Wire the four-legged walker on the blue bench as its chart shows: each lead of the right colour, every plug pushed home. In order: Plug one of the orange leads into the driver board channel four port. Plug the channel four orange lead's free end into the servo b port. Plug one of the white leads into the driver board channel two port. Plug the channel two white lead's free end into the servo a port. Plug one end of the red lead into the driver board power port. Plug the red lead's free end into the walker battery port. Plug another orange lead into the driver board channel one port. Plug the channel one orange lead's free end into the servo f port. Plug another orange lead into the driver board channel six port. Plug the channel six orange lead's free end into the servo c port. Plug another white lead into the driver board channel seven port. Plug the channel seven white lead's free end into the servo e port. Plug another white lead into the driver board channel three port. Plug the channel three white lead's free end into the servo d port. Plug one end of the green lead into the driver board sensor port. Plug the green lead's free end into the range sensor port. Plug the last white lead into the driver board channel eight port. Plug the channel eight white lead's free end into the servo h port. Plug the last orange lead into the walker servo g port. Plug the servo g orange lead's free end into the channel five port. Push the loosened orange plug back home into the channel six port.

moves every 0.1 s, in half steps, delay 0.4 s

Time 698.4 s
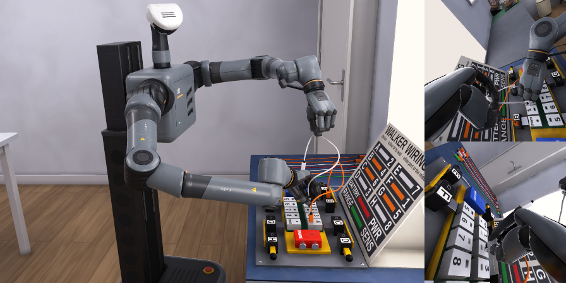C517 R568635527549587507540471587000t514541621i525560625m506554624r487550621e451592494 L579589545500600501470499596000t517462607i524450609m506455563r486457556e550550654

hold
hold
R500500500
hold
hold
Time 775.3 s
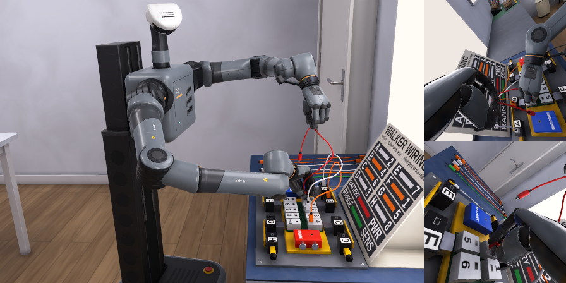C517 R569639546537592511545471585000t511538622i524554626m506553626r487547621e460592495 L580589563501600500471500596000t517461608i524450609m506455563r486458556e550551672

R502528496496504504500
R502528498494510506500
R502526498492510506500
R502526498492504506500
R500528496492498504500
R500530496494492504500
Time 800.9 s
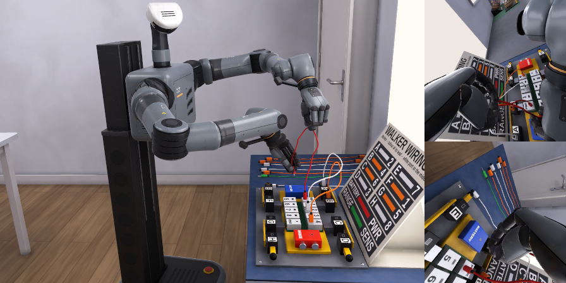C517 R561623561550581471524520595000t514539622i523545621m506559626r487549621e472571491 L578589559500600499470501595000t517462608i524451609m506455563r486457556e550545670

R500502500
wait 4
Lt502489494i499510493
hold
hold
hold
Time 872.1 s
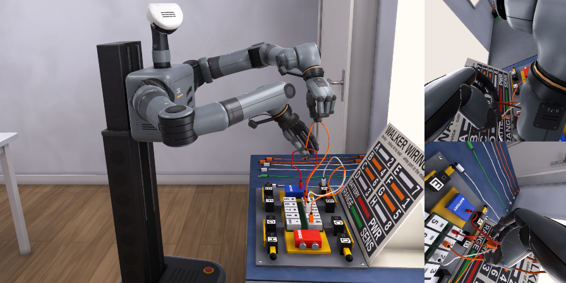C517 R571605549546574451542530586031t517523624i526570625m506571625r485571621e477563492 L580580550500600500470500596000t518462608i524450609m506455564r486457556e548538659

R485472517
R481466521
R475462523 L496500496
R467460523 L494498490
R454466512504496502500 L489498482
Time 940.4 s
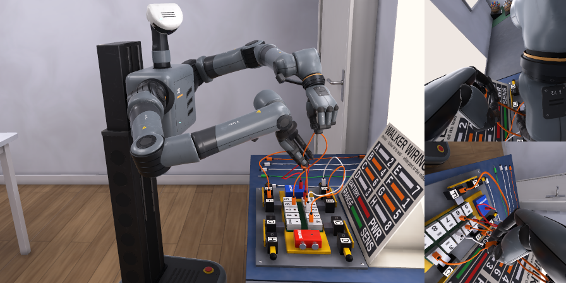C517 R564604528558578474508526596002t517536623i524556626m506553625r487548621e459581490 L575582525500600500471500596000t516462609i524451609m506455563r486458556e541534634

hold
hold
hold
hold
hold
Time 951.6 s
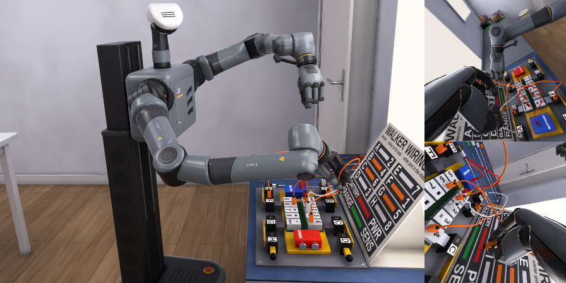C517 R585616507556583493526490596002t516535623i524556626m506553625r487548621e471592498 L575571567500600500488500599007t517470607i525437609m506457575r487460567e545529673

R499524518 L502516604500512502500e467516573
R498510510 L502524600500512502500e465516567
R500502504i498473489m500492496 L502536596502512502500e462516561
L501552588502510500500e464518553
L503570574502508500500e470520543
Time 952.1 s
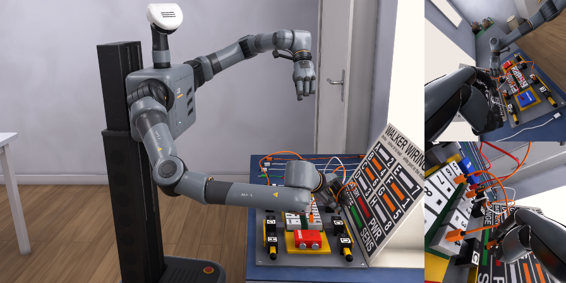C517 R585632510557582500532478592000t513539622i524557627m506552624r487548621e469602504 L576572595501600500500500600007t517470607i525437609m506457575r487460567e539532696

L502582560502508502500e477518531
L502590546
L503596532500502500500
L503600522
L501602516
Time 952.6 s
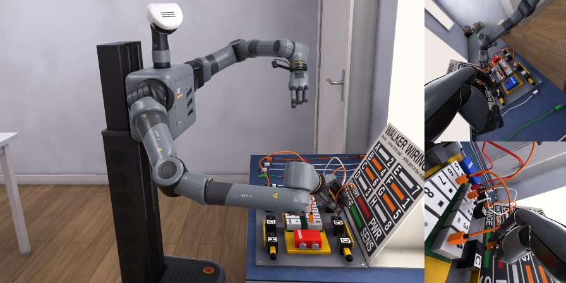C517 R585633511557582500532478592000t512538622i524556626m506552624r487548621e469602505 L576586619500600500509500600007t517470607i525437609m506457575r487460567e529537713

L501602514
L503602514e510526496
L500602512
L500600512
L500594512
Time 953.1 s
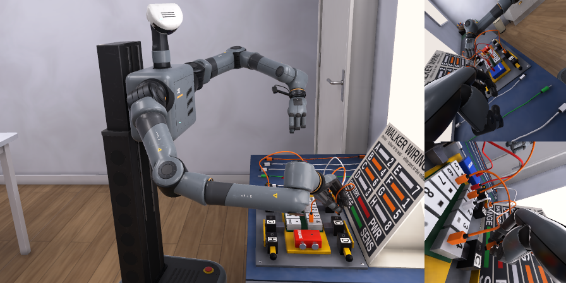C517 R585633511557582500532478592000t512538622i524556626m506552624r487548621e469603504 L576610626499600500511500599007t517470607i525437609m506457575r487460567e527545716

L500582512
L500568510
L500552506
L500536506
L500516504
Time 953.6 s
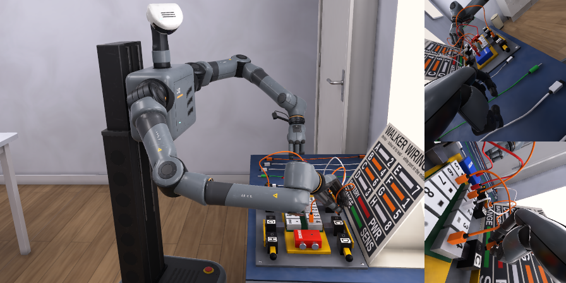C517 R585633511557582500532478592000t512538622i524556626m506552624r487548621e469602504 L577641630499600500511500599007t517470607i525437609m506457575r487460567e530554715

hold
hold
hold
R500500500504504502500
R500502498510508506500
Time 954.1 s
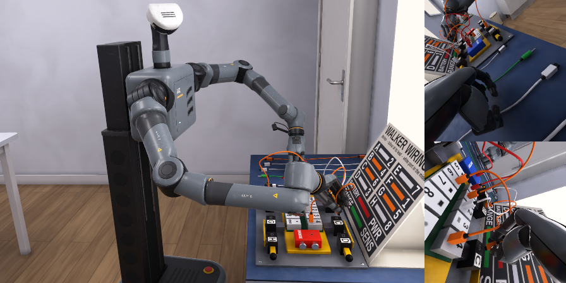C517 R585633511557582500532478592000t512538622i524556626m506552624r487548621e469603504 L577651632500600500511500599007t517470607i525437609m506457575r487460567e532561713

R500502498516510507500
R502500498518510509500
R500502496516512509500
R500502498516512509500
R500502498514508507500
R500502498510506506500
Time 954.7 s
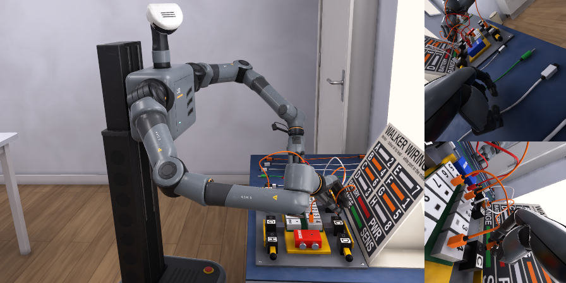C517 R585634511554584503538472588000t512538622i524556626m506552624r487548621e469603505 L577651632500600500511500599007t517470607i525437609m506457575r487460567e532561713

hold
hold
hold
R500502500502502500500 L500502504500502500500
R500506502 L500504508500504500500
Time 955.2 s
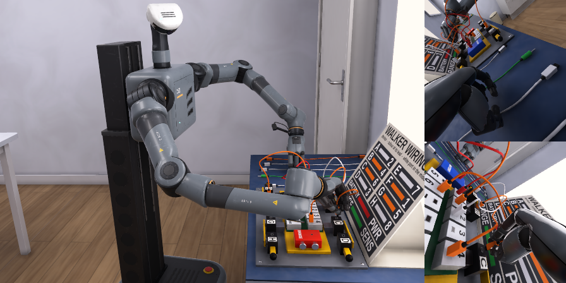C517 R585634511548587511548464580000t512538622i524556626m506552624r487548621e470603505 L577651631500600500511500599007t517470607i525437609m506457575r487460567e532561713

R500508502 L500504508
R500508500 L502502508500502500500e502496498
R500508500 L502502510500504500500
R500508500 L502504510
L500508506500502500500
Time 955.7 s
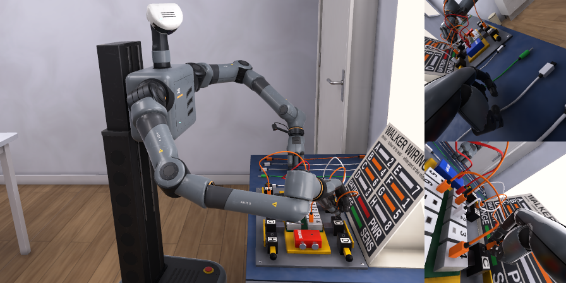C517 R585635511547587511549463579000t512538622i524556626m506552624r487548621e470604506 L577652633500600500513500599007t517470607i525437609m506457575r487460567e531561714

L502510502
L502510498
L500510498
hold
hold
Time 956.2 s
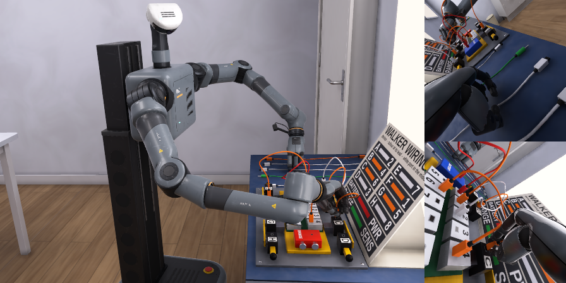C517 R585636511548587511549463579000t511538622i524556626m506552624r487548621e470604506 L577652635500600500515500599007t517470607i525437609m506457575r487460567e531561714

hold
R502508498500504500500
R502514498500510500500
R500516498500510500500
R500518498
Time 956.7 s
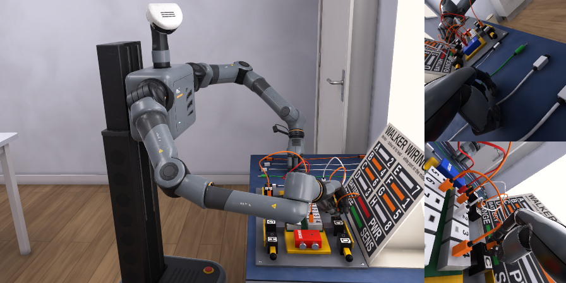C517 R585636511548587511549463579000t511538622i524556626m506552624r487548621e470604506 L577654634500600500515500599007t517470607i525437609m506457575r487460567e532562713

R502520498
R502522496498496502500
R502522496498492502500
R502522498500490502500
R502524498
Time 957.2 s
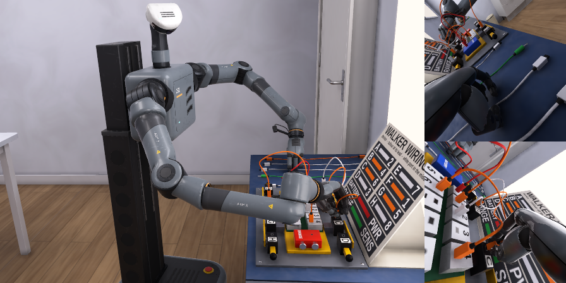C517 R585637511549587509553462576000t511538622i524556626m506552624r487548621e468605506 L577654635500600500515500599007t517470607i525437609m506457575r487460567e532562713

R500526498
R500526498498502502500
R500526498498506504500
R500526498498506504500
hold
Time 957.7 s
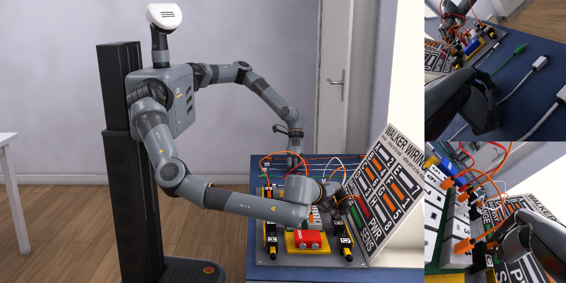C517 R585637511549586512548462579000t511538622i524556626m506551624r487548621e470604507 L577654635500600500515500599007t517470607i525437609m506457575r487460567e532562713

R500526496
hold
hold
hold
L502504498
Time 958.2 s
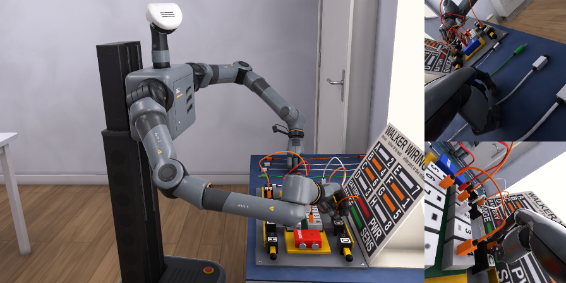C517 R585638511549587510551462577000t511539622i524556626m506552624r487548621e469605507 L577654635500600500515500599007t517470607i525437609m506457575r487460567e532562713

L502506498
hold
Lt500500501
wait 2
Lt500496501i499504501
hold
Li500505500
Lt500498500i499505500
L502504500t500498500i500505500
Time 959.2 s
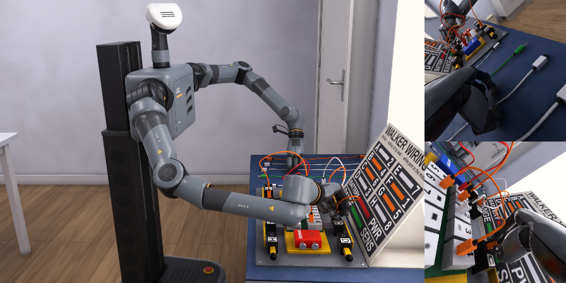C517 R585638511549587510551462577000t511539622i524556626m506552624r487548621e469605507 L577654635500600500515500599006t517470607i525437609m506457575r487460567e532562713

Lt500498500i500505500
Lt500497500i500505500
Lt500496500i500505499
Lt500496500i500505499
Lt500496500i500504499
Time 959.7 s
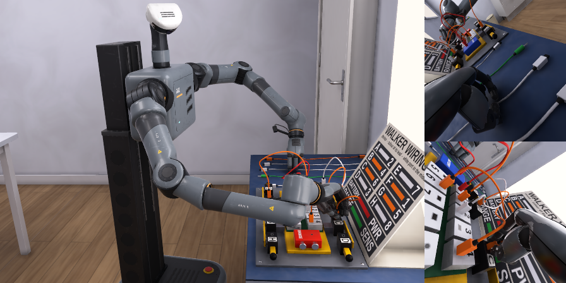C517 R585638511549587510551462577000t511539622i524556626m506552624r487548621e469605507 L577654635500600500515500599000t517465607i525445609m506457575r487460567e532562713

Lt500501500i500501500
Lt501496498i500504497m500500499r500500499
Lt501492496i499508495m500500497r500500497
Lt501488495i499510493
Lm500500497r500500497
Lm500500497r500500497
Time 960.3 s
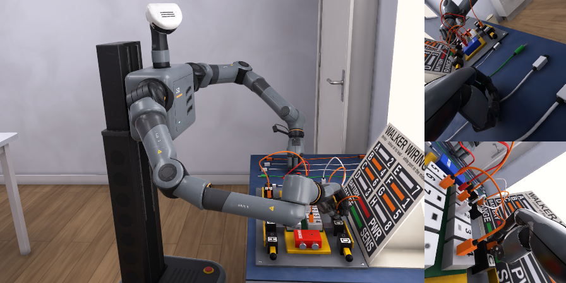C517 R585638511549587510551462577000t511539622i524556626m506552624r487548621e469605507 L577654635500600500515500599000t517463608i524449609m506457575r487460567e532562713

Lt501489494i499510493m500500497r500500497
Lm500500497r500500497
Lm500500497r500500497
R500516496t509527489i498477491m500494497r500502501 L502490498m500500497
R500510496t507511496i499492496m500504499r499510501 L502462496m500500497r500499498
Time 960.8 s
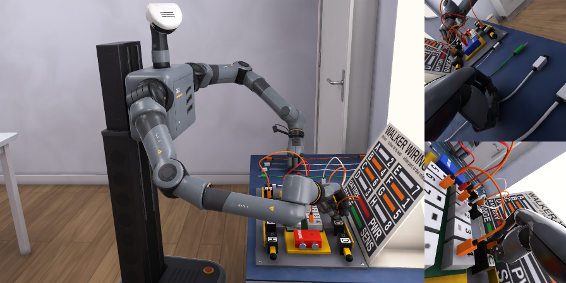C517 R585638511549587510551462577000t511539622i524556626m506552624r487548621e469605507 L577654635500600500515500599000t518462608i524450609m506456571r487460563e532562713

R500506496t505492501i501508499m500516502r499517501 L508434496500494500500m500500497r500499498
Rt504485501i501513499m500513500r498520501 L512416498500488500500m500499498
Rt505482502i501515499m500515501r499512499 L514408497500486500500r500499499
Rt505481502i501510499m500507500r499507499 L516404497500486502500m500499499e484452511
R494502498t505482502i500503499 L520406497500484502500r500499499
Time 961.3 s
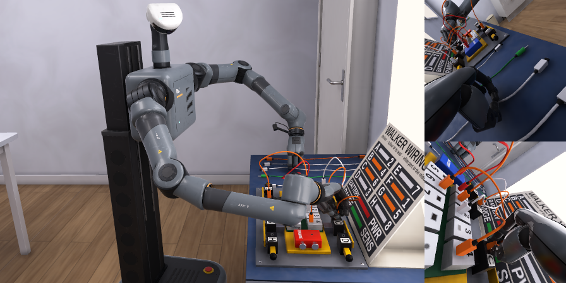C517 R585638511548587510552463577000t511539622i524557627m506553624r487551621e469605507 L577651635500600500515500599000t518462608i524450609m506456566r487460559e531560714

R488492498t504483502i500498500 L524408495500484500500r500499499
R482478501t503485502i500498500m500499500 L532410493500484500500
R478462501t501493501 L540414494500484502500
R478446503t498505500 L552420494500484502500
R478438503t498509500 L562428492500484500500
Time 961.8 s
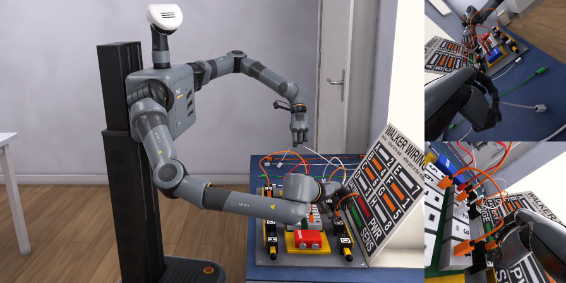C517 R585637511548587509551463577027t517528622i526572625m506571625r485570621e469605506 L581625634500600500501500600000t518462608i524450609m506455564r487458557e527549718

R480430503 L572438489500484500500e531488467
R480426503 L580448487500486500500
R480424503 L580456487500486500500
R482422503 L578460489500486498500
R480422505500498500500e493476484 L570464491500488498500
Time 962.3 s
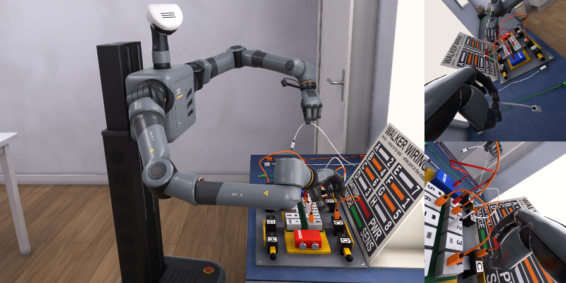C517 R580625511548587509552463577034t518519624i526570625m506570625r485570621e462602501 L594602632499600500486500599000t518462608i524450609m506455563r486457556e528544715

R478424509 L554472492500492498500
R477430521496498498500 L536472495502494498500
R473438537490496498500 L516464499
R470452553486494499500 L500446498e498476494
R470468565484492499500 L490426494e496466494
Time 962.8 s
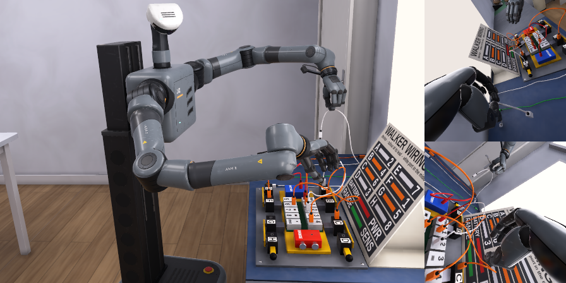C517 R574604512548587509552463577030t517523624i526570625m506570625r485570621e458594496 L615590629499600500473500596000t518462608i524450609m506455563r486457556e538543703

R471484573480490497500 L483412487e496466492
R473494575480490497500 L477410479e496468490
R473496577480490499500 L471410471e496466488
R473496579480490499500 L465410465e495466486
R473496577480490497500 L459412462e493466486
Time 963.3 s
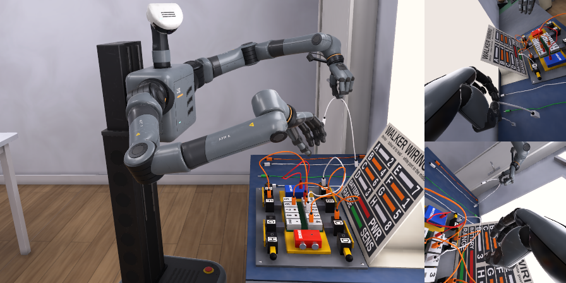C517 R567589523549587502548471583030t517523624i526570625m506570625r485570621e454586491 L619577628500600500471500596000t518462608i524450609m506455563r486457556e540539698

R473498577480490497500 L450416454e493466484
R473498577478490497500 L444422446e493468482
R473496577480492499500 L440430442e493468482
R473496579480492499500e548488506 L436444438e493472482
R473498579480490497500 L434460438e493476484
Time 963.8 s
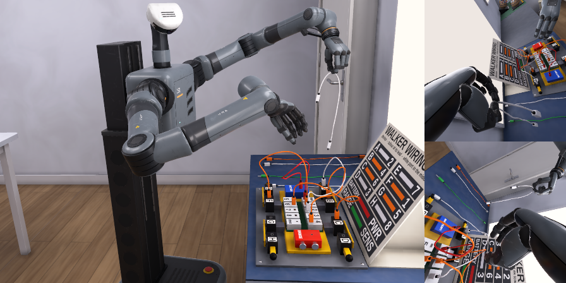C517 R560588542551585490540486590030t517523624i526570625m506570625r485570621e455579489 L612554621500600500470500596000t518462608i524450609m506455563r486457556e539529695

R481500579480490497500 L436476438498500502500e495482486
R493500580480490499500 L436490436e498486488
R513502570484492499500 L438498440e498488490
R536506551490496498500 L444502448e500488488
R547506532496498500500 L450502452
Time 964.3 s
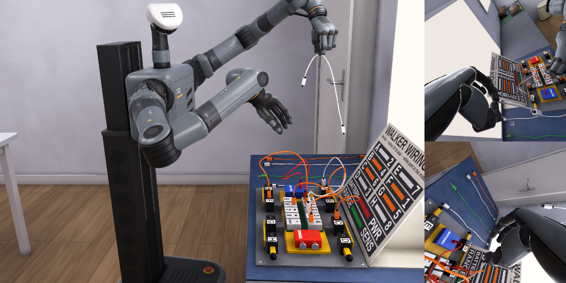C517 R552587565556580476532506595030t517523624i526570625m506570625r485570621e467575490 L594535603500600501470499596000t518462608i524450609m506455563r486457556e537521690

R547506518 L456500458
R540506510 L463498463
R532504509 L469500469
R520502505 L475500479
L481498485
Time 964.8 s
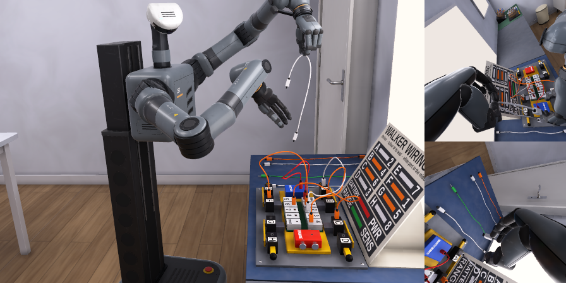C517 R557588581558575468527519594030t517523624i526570625m506570625r485570621e487573499 L577533588499600500470500595000t518462608i524450609m506455563r486457556e536517686

R500500500 L488498490
L494500494
R500500500
hold
hold
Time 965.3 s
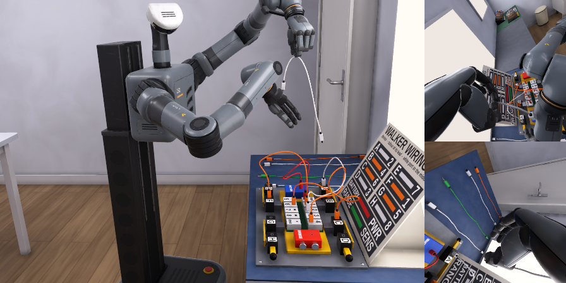C517 R565589583558575469527519595030t517523624i526570625m506570625r485570621e492574503 L570533581499600500470500595000t518462608i524450609m506455563r486457556e537516683

hold
hold
hold
hold
hold
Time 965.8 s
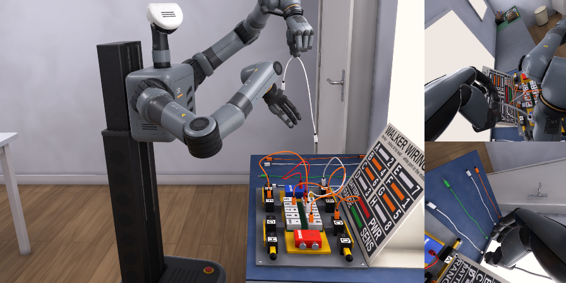C517 R565589583558575469527518595030t517523624i526570625m506570625r485570621e492574503 L569533579499600500470500595000t518462608i524450609m506455563r486457556e537516683

hold
hold
hold
hold
hold
